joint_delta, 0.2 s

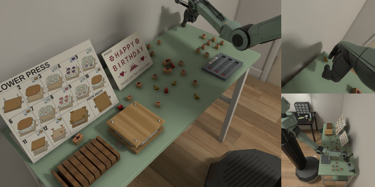R joints 4 40 63 -25 -70 65, 847 -113 39, 26 13 -96, 47 -88 1, 15, tips 22 33 129, 23 80 130, 8 52 89, -14 48 80. Torso joints 581. Base. Camera -182 921 823, 60 -41 -69, -57 -82 -1

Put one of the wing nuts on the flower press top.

R500502486492513512501t500500500i500500500m500500500r500500500 B500500500
